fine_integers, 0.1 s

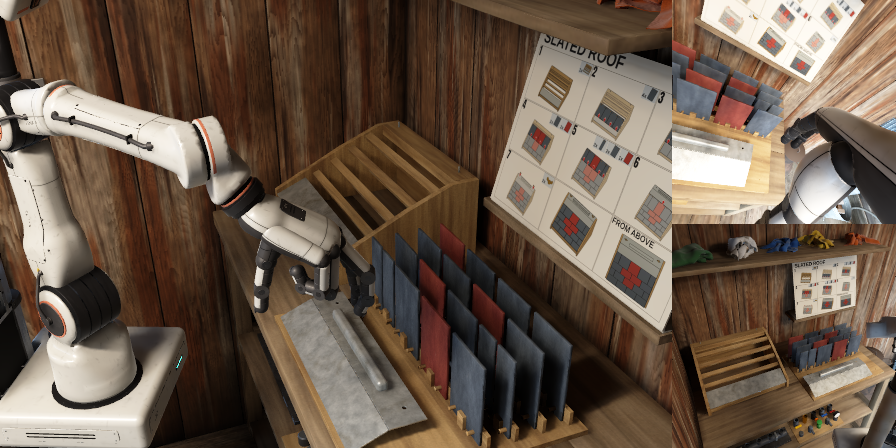R 510 -149 316, 0 1 -100, 100 5 0, 128, tips 22 -9 176, 34 138 178, 9 142 178, -14 57 94, -30 56 85. Base. Camera 647 -1070 928, -9 88 -46, 100 8 -4
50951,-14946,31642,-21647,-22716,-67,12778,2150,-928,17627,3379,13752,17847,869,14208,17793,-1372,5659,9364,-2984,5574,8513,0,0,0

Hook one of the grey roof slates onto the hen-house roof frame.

53476,-10577,30402,-21014,-23241,-359,10659,2150,372,17627,3379,12752,17747,869,13008,17793,-1376,5662,9357,-2954,5586,8513,-19,-6,-1
